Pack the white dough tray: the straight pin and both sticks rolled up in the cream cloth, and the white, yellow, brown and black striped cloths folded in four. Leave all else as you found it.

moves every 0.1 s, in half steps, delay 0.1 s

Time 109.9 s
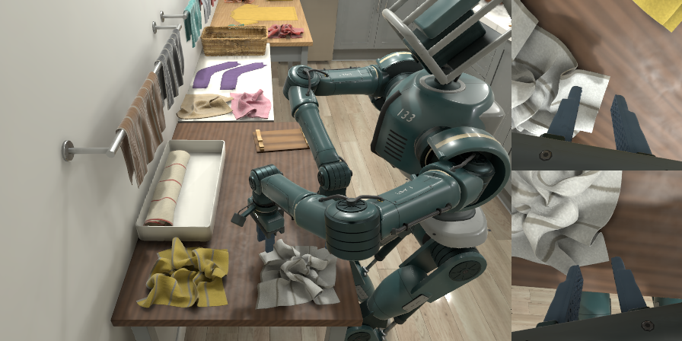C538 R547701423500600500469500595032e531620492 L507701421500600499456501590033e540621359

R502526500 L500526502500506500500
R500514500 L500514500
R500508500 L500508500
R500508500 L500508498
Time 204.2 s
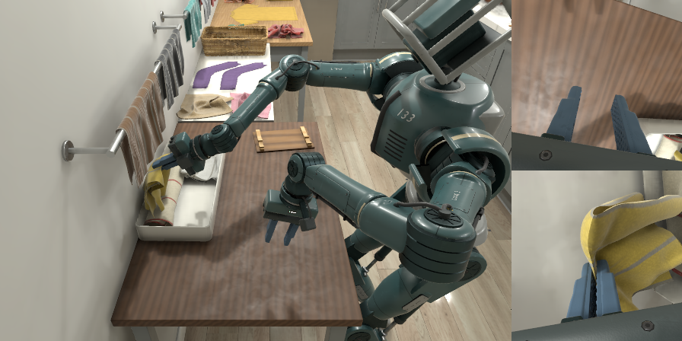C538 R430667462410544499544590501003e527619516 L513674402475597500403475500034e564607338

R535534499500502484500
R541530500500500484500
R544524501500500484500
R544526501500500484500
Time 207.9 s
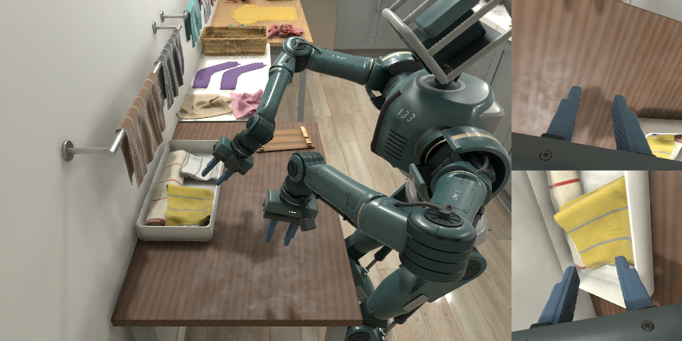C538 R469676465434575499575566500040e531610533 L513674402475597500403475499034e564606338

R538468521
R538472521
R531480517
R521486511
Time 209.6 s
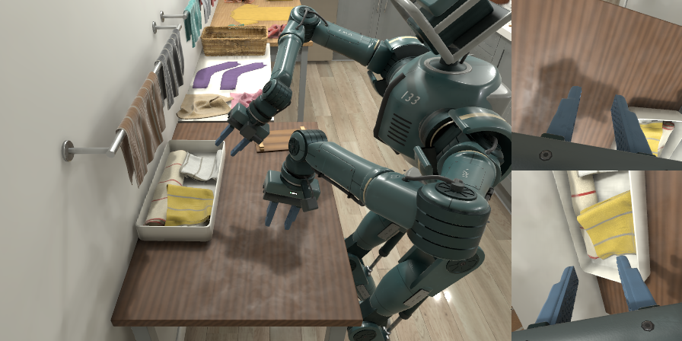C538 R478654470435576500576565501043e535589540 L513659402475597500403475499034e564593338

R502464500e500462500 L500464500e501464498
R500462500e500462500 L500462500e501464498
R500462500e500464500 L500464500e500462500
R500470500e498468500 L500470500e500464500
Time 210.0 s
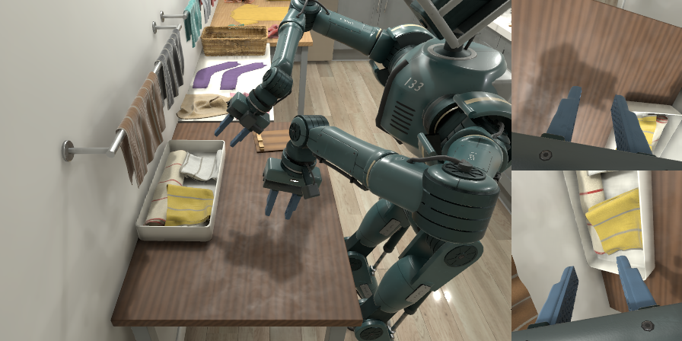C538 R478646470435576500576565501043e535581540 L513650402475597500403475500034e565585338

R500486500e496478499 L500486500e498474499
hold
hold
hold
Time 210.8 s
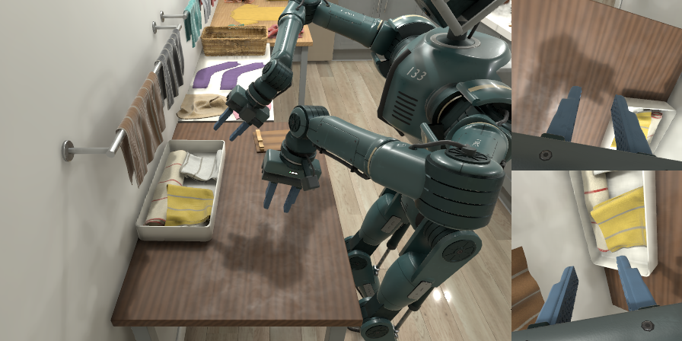C538 R478641470435576500576565501043e535577540 L510645403472596500404472499036e564580339

R489444505 L453434510499500511500
R484440504 L445428512499500513500
R483440504500502498504 L443428512499500513505
R479442505 L443432510499500513500e487470524
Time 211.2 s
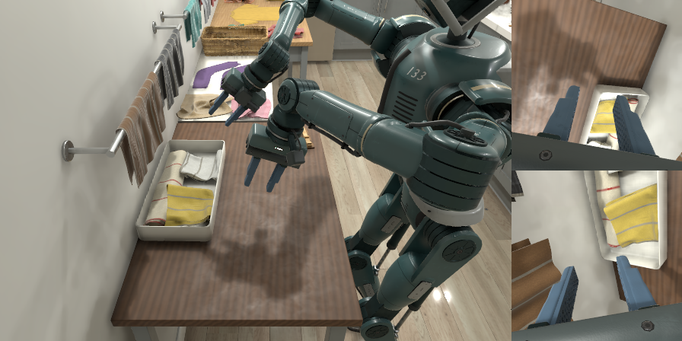C538 R475629471435576500576565500045e537572541 L499630405464593500407464500043e561575343

R478442503 L441434511501500514500e488470526
R476440504 L439434513501500514500
R476440504 L437434512499500513504
R474442504 L437434512499500513500
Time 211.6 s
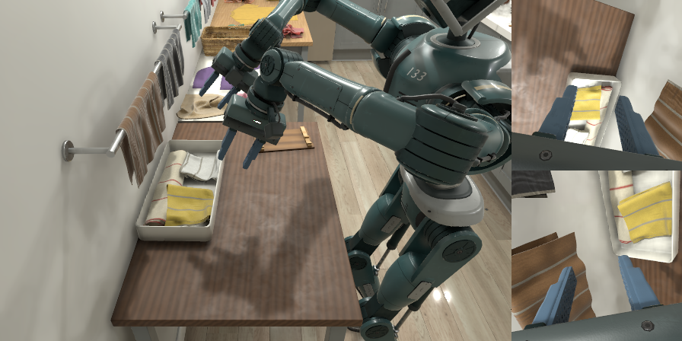C538 R470616472435576500576565500047e538569540 L486616408455589500411455500047e558569349

R472440503 L437436514500500515500
R470438503500500500500e506478484 L437434514500500515500
R470436503 L437434512500500515500
R464440505 L435438512500500515500
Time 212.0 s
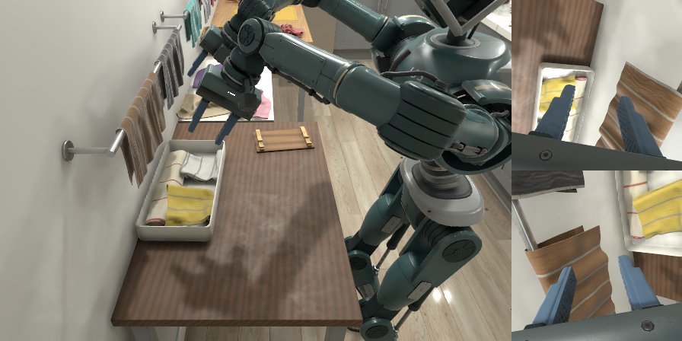C538 R463603473436576500576564500047e539565537 L473602411447585500415447500047e553565356

R459448502500500500503 L431446513500500515503
R451464502 L420464512500500515500
R445482502 L416482511499500513500
R436500502 L413502507501500510500e465510550
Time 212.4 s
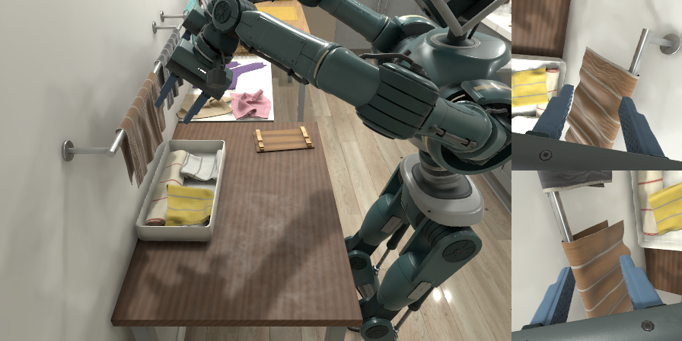C538 R453595473436577500577564500050e538565530 L456594413439579499421439500050e547565366

R436514502 L417514506500502508500
R449516501 L435518504
R467512500 L459516502501500504500
R485506500 L482508501
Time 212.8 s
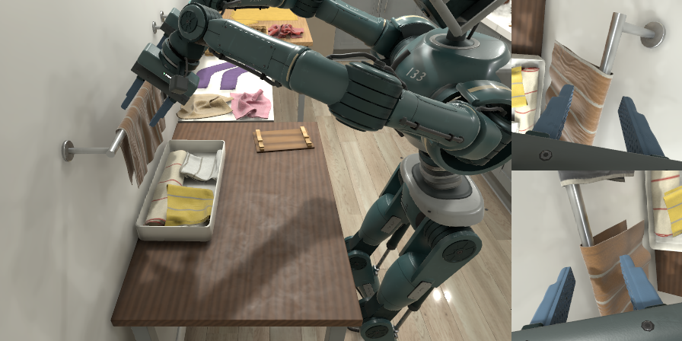C538 R442598473436577500577564500050e534569522 L442597414436577500423436500050e540568375

hold
hold
hold
R492504500 L494506500
R485510498500500500495 L486510501500500500495
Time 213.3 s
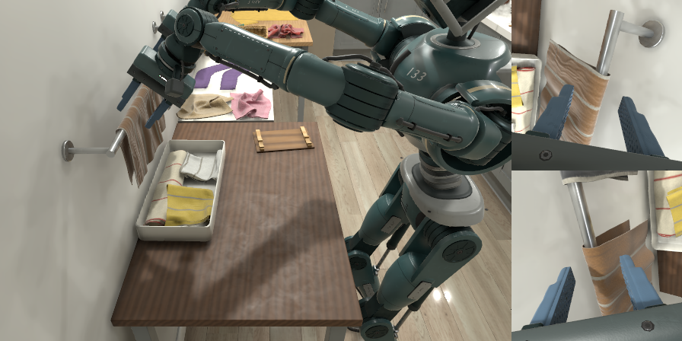C538 R442598473435576500576565500050e534570521 L442597414435576500424435500050e540569375

R478518495 L478518502
R474522496 L473522501
R474526496 L473526501
R477524498500500500497 L477526500498500500497
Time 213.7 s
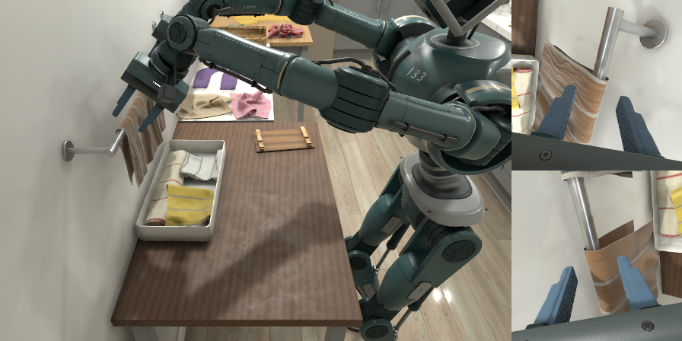C538 R436603472436577500577564500045e532574516 L436602415436576500424436500045e537572379

R484520500 L484522500
R489512499 L490516501500500500500
R496506499
hold
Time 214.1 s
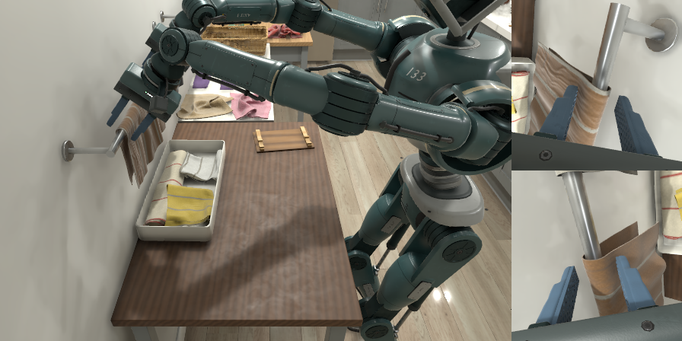C538 R434606472436577500577564500042e531576513 L434605415435576500424435500042e536574381

R500500502
L500500500
hold
hold
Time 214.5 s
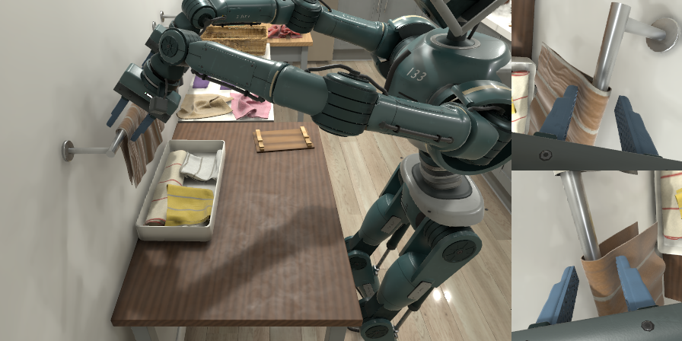C538 R434606472436577500577564500042e531576514 L434605415435576500424435500042e536574381

hold
R500500500500500500497 L500500500500500500497
L500500500500500500496
R500500500500500500496
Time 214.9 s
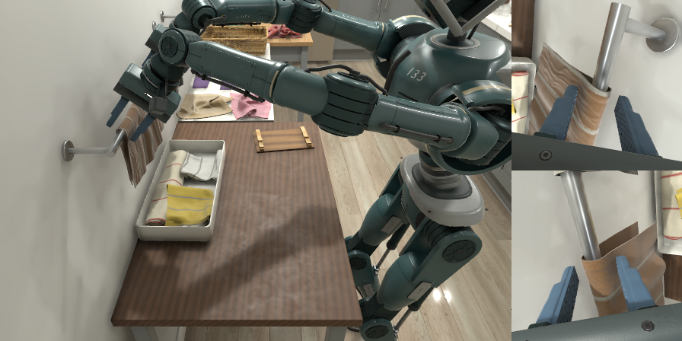C538 R434606472436577500577564500039e531576514 L434605415435576500424435500042e536574381

hold
R500500500500500500497
hold
R500500500500500500497 L500500500500500500497
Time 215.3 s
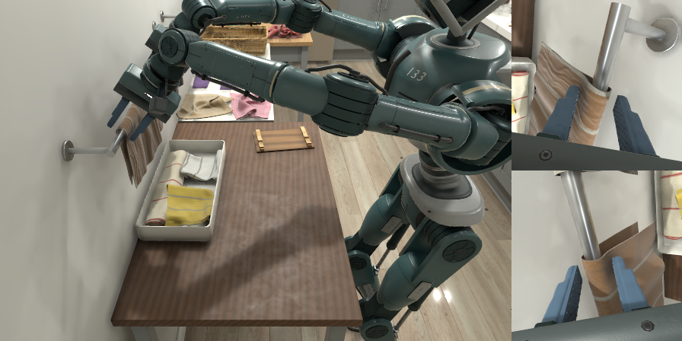C538 R434606472436577500577564500035e531576514 L434605415435576500424435500038e536574381

hold
R500500500500500500497 L500500500500500500497
hold
R500500500500500500497 L500500500500500500497
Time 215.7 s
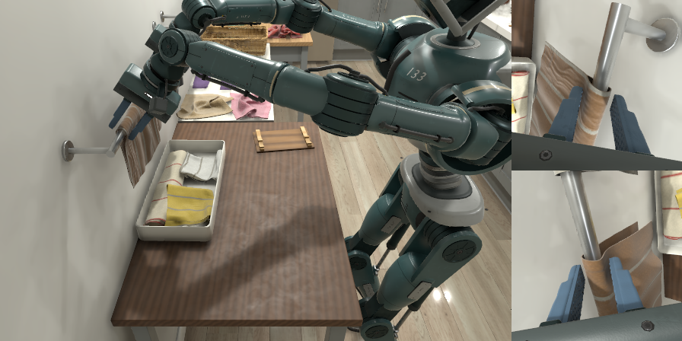C538 R434606472436577500577564500029e531576514 L434605415435576500424435500032e536574381

hold
R500500500500500500497 L500500500500500500497
hold
R500500500500500500497 L500500500500500500497
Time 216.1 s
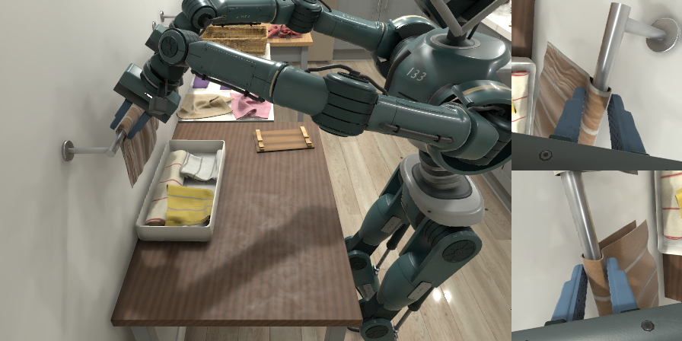C538 R434606472436577500577564500023e531576514 L434605415435576500424435500026e536574381

hold
R498500500500500500497 L500500500500500500497
hold
L500500500500500500497
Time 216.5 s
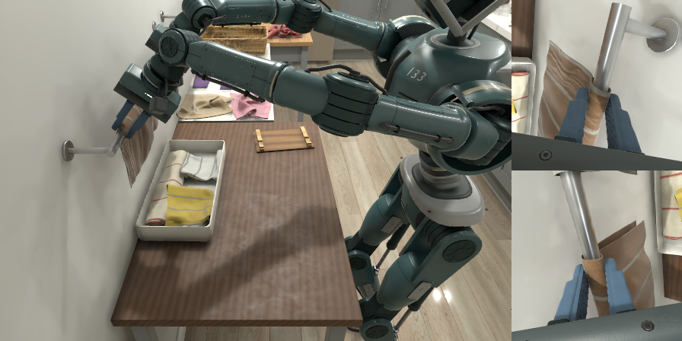C538 R434606472436577500577564500019e531576514 L434605415435576500424435500020e536574381

hold
L498500500
hold
hold
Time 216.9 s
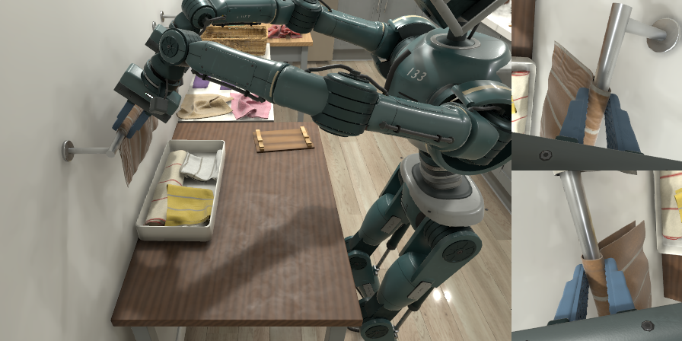C538 R434606472436577500577564500019e531576514 L434606415436576500424436500019e536574381

hold
hold
hold
hold
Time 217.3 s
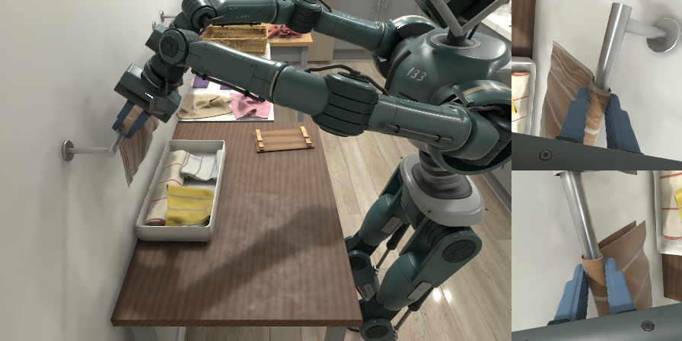C538 R434606472436577500577564500019e531576514 L434606415436577500423436500019e536574381

hold
R500496500 L500498500
R502494500 L502496500
R504494501 L504494499
R506490500 L504492501
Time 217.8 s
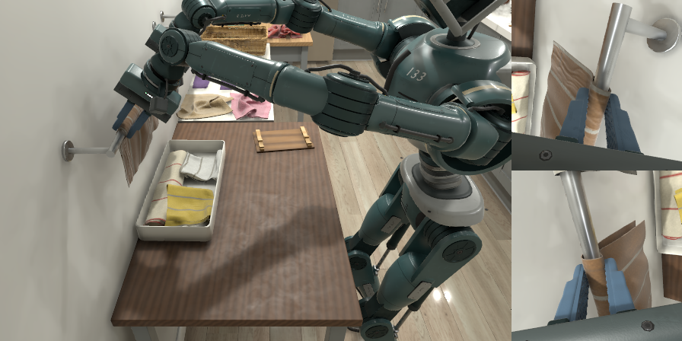C538 R434606472436577500577564500019e531576514 L434605415436577500423436500019e536574380

L506490500
R504492499 L504490501
R504492499 L504492499
R504492501 L504492499
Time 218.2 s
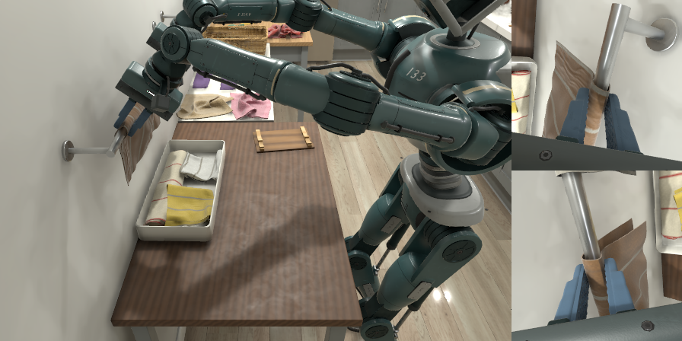C538 R435605472436577500577564500019e532575515 L435604415436577500423436500019e536573380

R504492501 L504492499
R504494501 L504492501
R502496500500500502497 L502494501500500502497
R500500500
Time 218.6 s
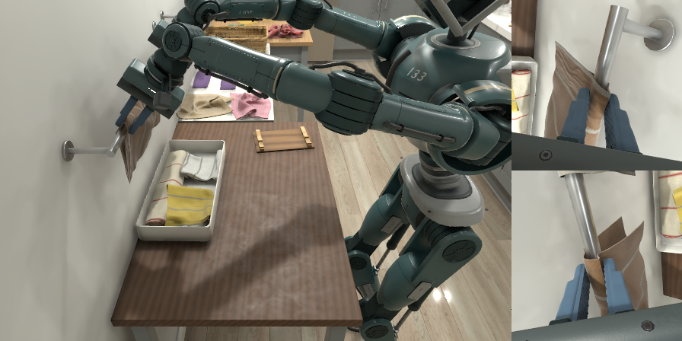C538 R436603472436577500577564500017e532574516 L436602415435576500424435500017e537572379

R502500500 L500502500500500500497
R502500500500500500497 L500500500
R502500500 L500500500500500500497
R502498500500500500497 L502498500
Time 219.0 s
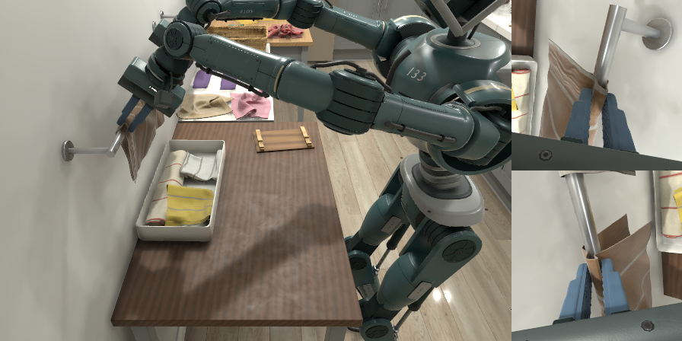C538 R436603472435576500576565500013e532574516 L436602415435576500424435500012e537572379

R502498500
R502498501 L502498500
R502496501 L502498501
L502496501
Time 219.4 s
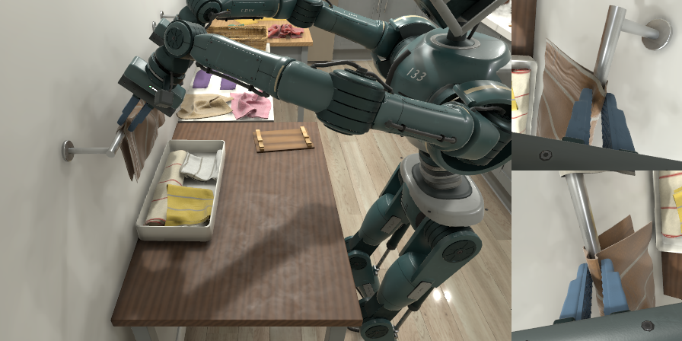C538 R437602472435576500576565500012e532573517 L437602415435576500424435499012e537572378

L502498500
hold
hold
R502500500
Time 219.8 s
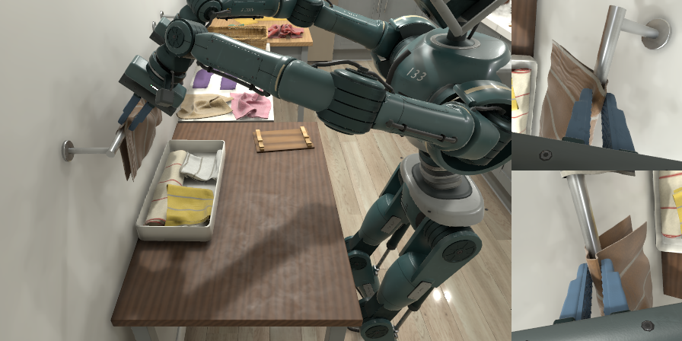C538 R437602472435576500576565500012e532573517 L437602415435576500424435500012e537572378

hold
hold
hold
hold
